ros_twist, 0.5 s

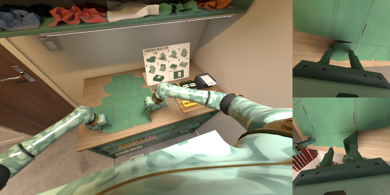R 389 -115 946, 0 49 -87, 0 -87 -49, 50. L 393 163 882, -1 -24 -97, -1 -97 24, 50. Base. Camera 97 -22 1515, 57 -18 -80, -30 -95 0

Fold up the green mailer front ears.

right_twist: {linear: {x: -0.001, y: 0.088, z: -0.081}, angular: {x: 0.00, y: 0.00, z: 0.00}}
right_gripper: {position: 0.050}
left_twist: {linear: {x: -0.001, y: -0.034, z: 0.074}, angular: {x: -0.30, y: 0.00, z: 0.00}}
left_gripper: {position: 0.050}
cmd_vel: {linear: {x: 0.000, y: 0.000}, angular: {z: 0.000}}
